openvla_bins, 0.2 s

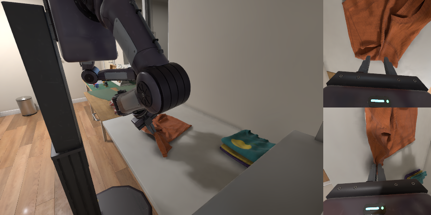R -45 118 741, 38 72 58, 74 -61 28, 4. L -57 -6 974, 18 85 49, -81 41 -42, 40. Base. Camera 1305, -1 -92 -39

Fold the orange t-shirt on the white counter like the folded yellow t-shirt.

123 132 124 129 128 126 11 127 125 128 128 128 128 92 128 128 128
